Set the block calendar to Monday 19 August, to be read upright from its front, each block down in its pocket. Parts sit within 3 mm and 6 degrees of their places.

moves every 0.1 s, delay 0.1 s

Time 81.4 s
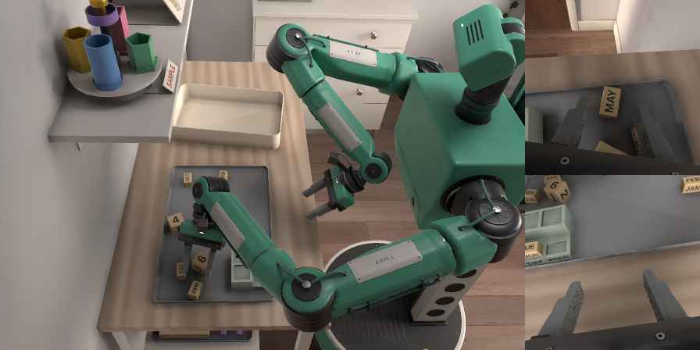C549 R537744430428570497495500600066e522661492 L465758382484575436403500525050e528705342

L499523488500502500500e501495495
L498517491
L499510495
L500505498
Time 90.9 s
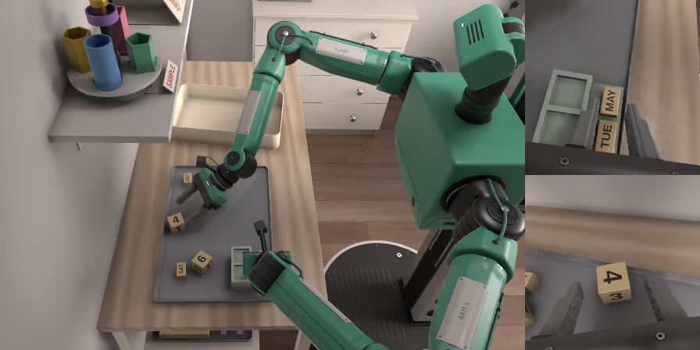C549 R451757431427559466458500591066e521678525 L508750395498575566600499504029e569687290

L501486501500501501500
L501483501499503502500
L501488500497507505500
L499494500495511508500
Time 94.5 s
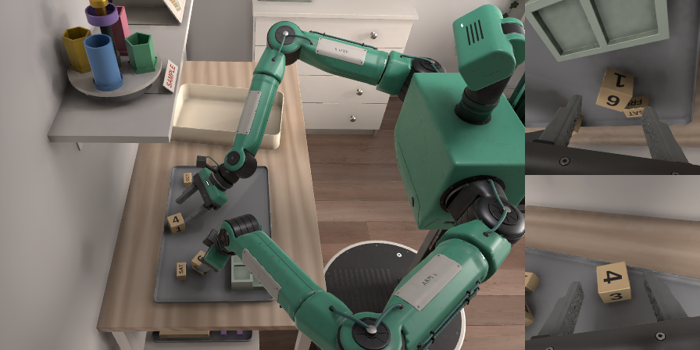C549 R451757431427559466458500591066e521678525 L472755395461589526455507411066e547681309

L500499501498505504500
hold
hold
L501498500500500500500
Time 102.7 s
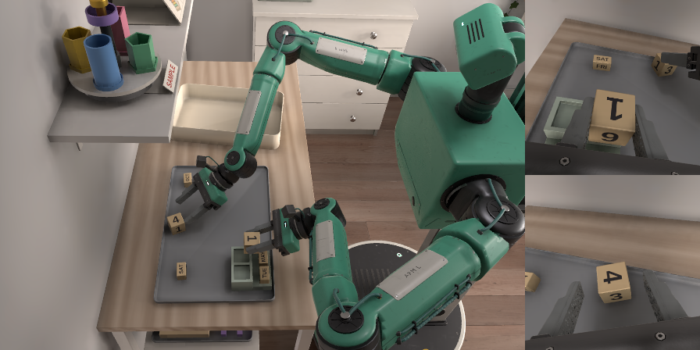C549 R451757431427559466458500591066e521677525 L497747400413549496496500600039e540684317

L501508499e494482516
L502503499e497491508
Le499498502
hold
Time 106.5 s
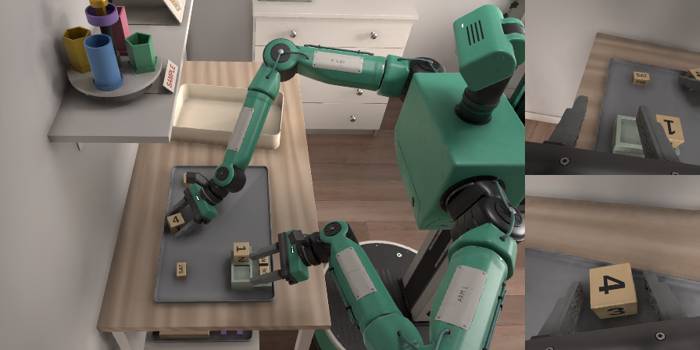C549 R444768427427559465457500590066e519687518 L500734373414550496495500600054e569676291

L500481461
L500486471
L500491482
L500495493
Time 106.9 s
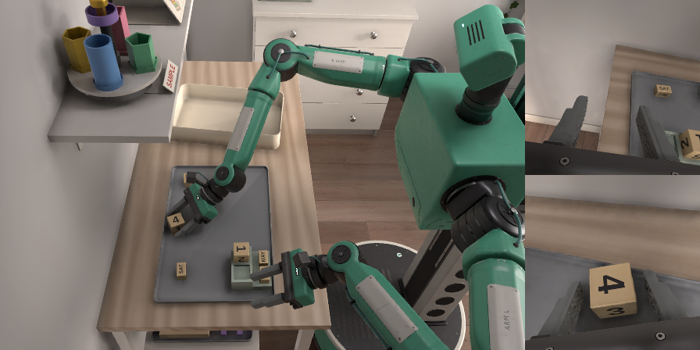C549 R444768427427559465457500590066e519687518 L500727356414550496495500600054e593681280

L501498499
hold
hold
R501498501500500500460
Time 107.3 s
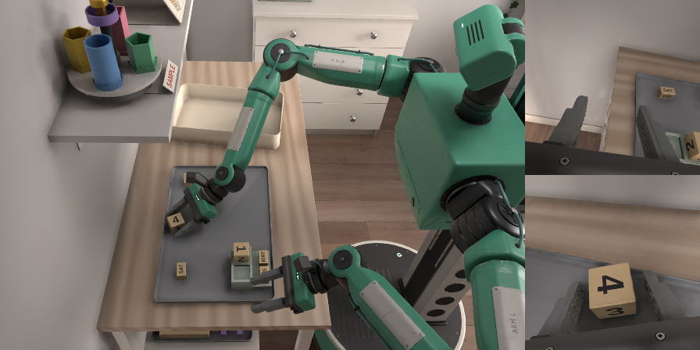C549 R444769427427559465457500590066e519687518 L500726354414550496495500600054e596681279

R501498501500500500460
R501499501500500500460
R501500501500500500461
R501499501
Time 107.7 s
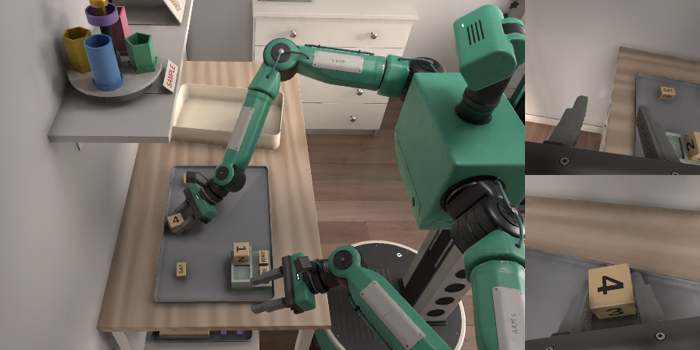C549 R444768427427559465457500590039e519687518 L500726354414550496495500600054e596681279

R501496501
R501491501
R501483500500499500500
R503478499500497500500
R506479495500491500500e503493510
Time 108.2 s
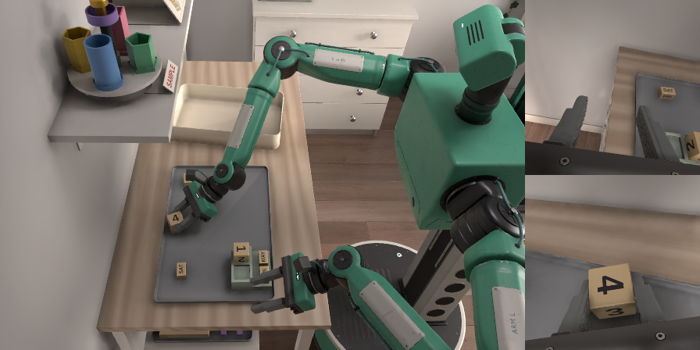C549 R444765427428559465456500590039e519684519 L500726354414550496495500600054e596681279

R509485490500486500500e503501512
R513490484500483500500e502505509
R517494479500481500500e501503504
R522495473499481500500
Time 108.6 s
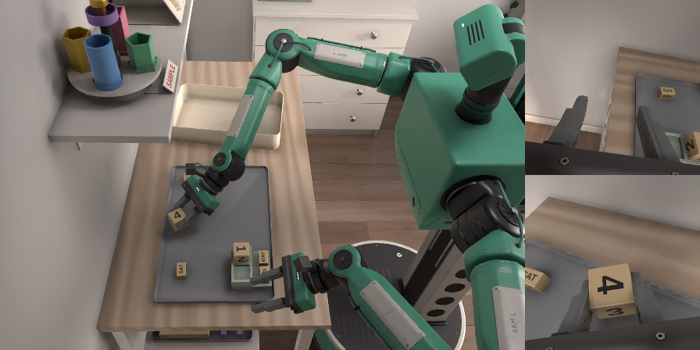C549 R448758423435560453441500581039e520683523 L500726354414550496495500600054e595681279

R525494469499481500500
R527493466500481500500
R527493466500481500500
R528494467500481500500
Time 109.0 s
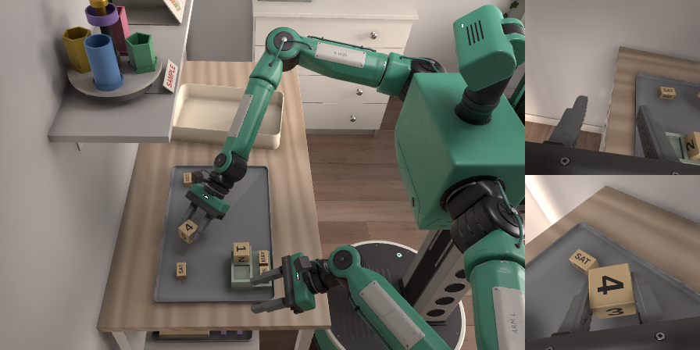C549 R458756411451559436421500561039e520679520 L500726354414550496495500600054e596681279

R528494468500481500500
R529493468500481500500
R529493468500481500500
R526494471500481500500e503480461
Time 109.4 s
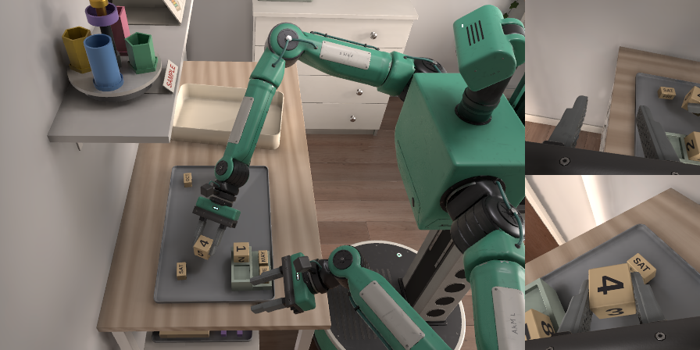C549 R470754397471559425407500537039e520667506 L500726354414550496495500600054e596681279

R523495476500481500500e503487466
R519496482500482500500e502493471
R516497486500483500500e501498475
R511500491500486500500e500503482
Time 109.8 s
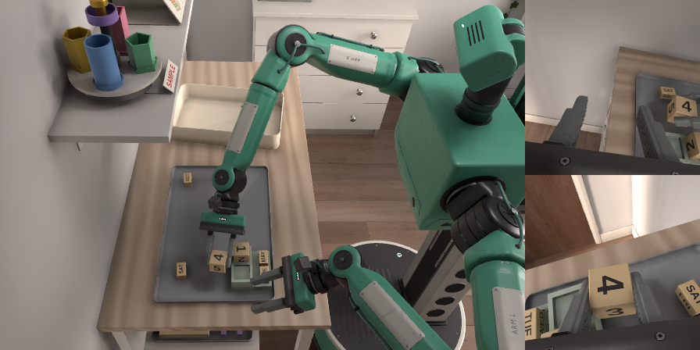C549 R480752386492559420400500510039e522661492 L500726354414550496495500600054e595681279

R507503496500491500500
R503503500500496501500
R501502501
hold
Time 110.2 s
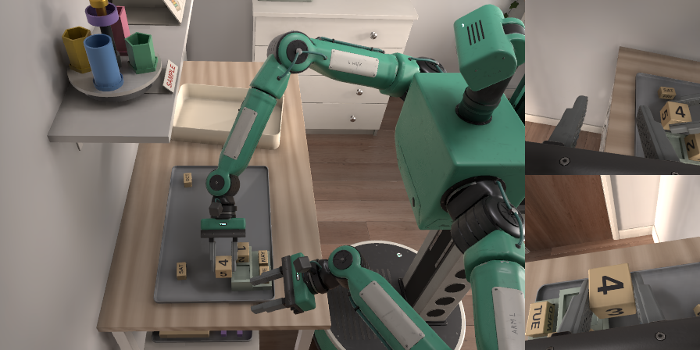C549 R483753384504559420400500495039e522661488 L500726354414550496495500600054e595681279

hold
hold
R511499501500500499500
R520500502
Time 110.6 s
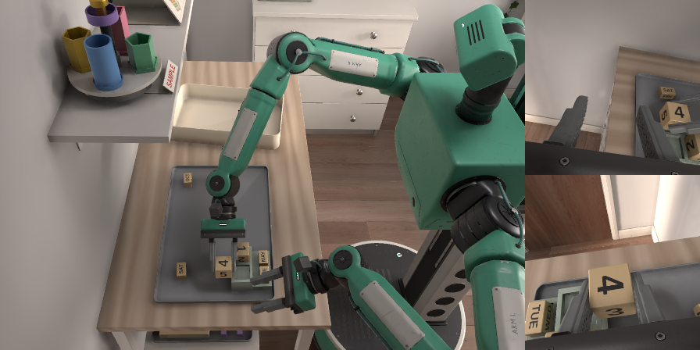C549 R483754384504559420400500495039e522662488 L500726354414550496495500600054e595681279

R525500502
R524500502499500499500
R518501502
R511502501
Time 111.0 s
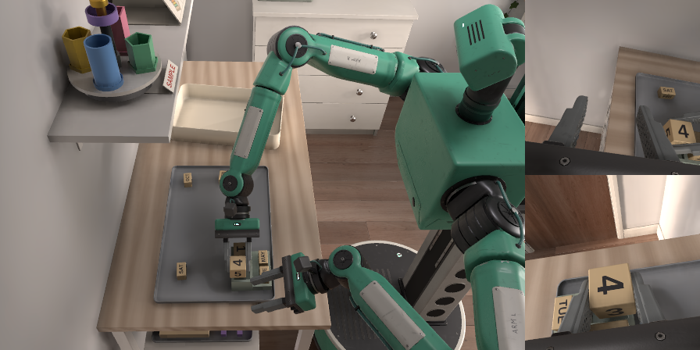C549 R493754384504559419400501495039e522661492 L500726354414550496495500600054e595681279

R505503501
R502504501
R501505501
R501506501
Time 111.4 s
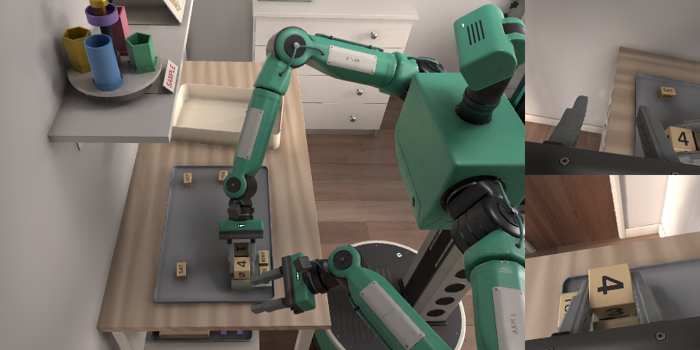C549 R494756385505559419400501495039e522662493 L500726354414550496495500600054e595681279

R501505501
hold
hold
hold
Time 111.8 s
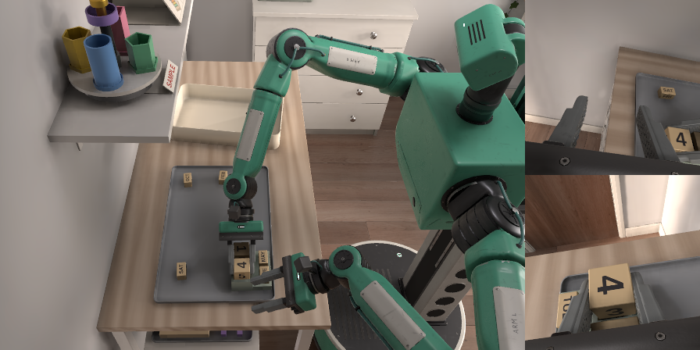C549 R494757384505559419400502495039e521663493 L501726354413550496495500600054e595681279

R501503502500500500515
hold
hold
hold
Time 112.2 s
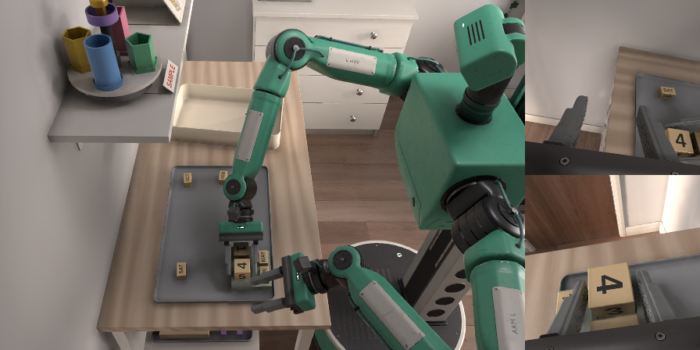C549 R494758385505559420400502495054e521663492 L500727354414550496495500600054e595681279

hold
hold
R501495503
R501491507
R501483513
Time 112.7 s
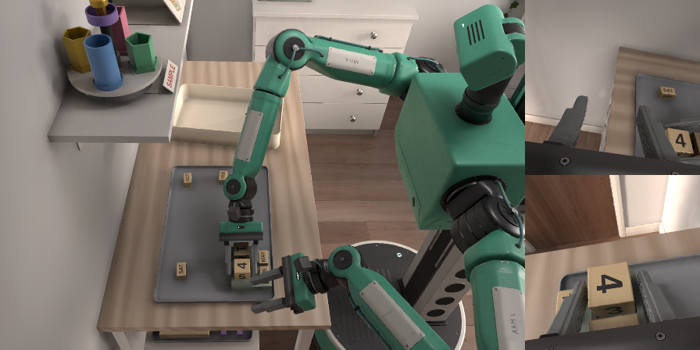C549 R494758385505559419400502495054e521663493 L500726354414550496495500600054e595681279

R501477520
R501474528
R502476536
R502479544e511481534
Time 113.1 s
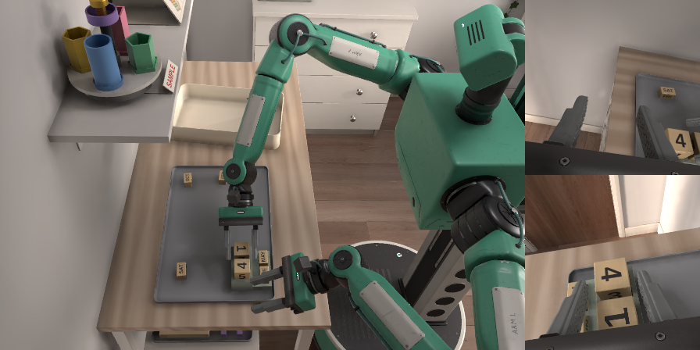C549 R494749393505559419400502496054e524655499 L500726354414550496495500600054e595681279

R503483550e512484537
R503486550e513485535
R503488546e513486530
R503491534e511490521
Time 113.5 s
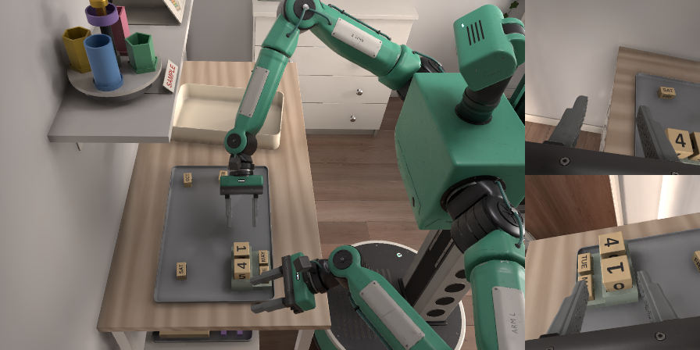C549 R494742412504559419400502496054e529647516 L500726354414550496495500600054e595681279

R502494522e507495512
R501497510e503498505
hold
hold
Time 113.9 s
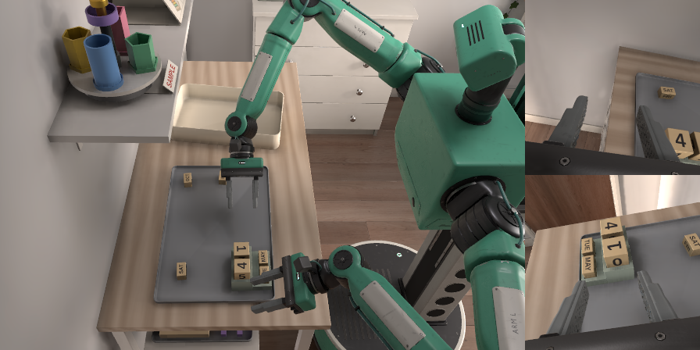C549 R494739423505559419400502495054e532643523 L500726354414550496495500600054e596682279

R501499501
hold
hold
hold
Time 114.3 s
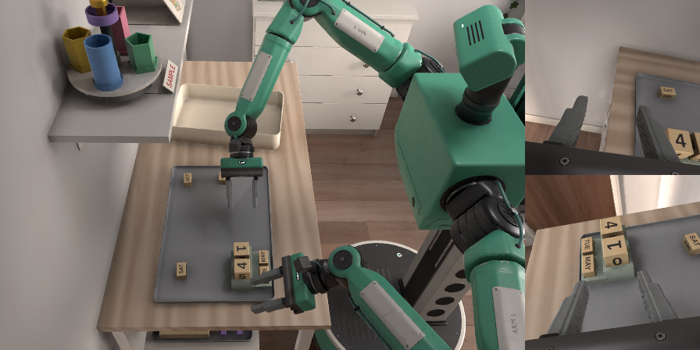C549 R494739423505559419400502495054e532643523 L500726354414550496495500600054e596681279

hold
hold
hold
hold
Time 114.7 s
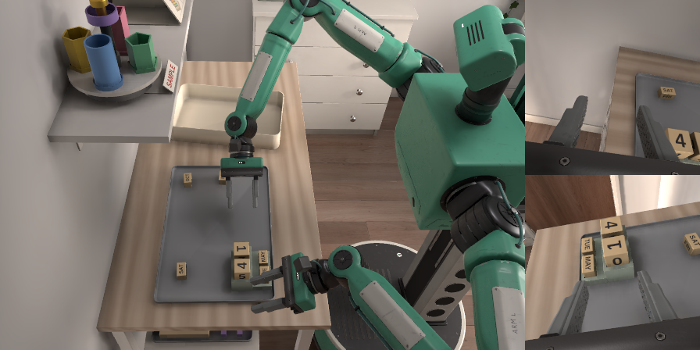C549 R494739423505559419400502495054e532643523 L500726354414550496495500600054e596681279

done
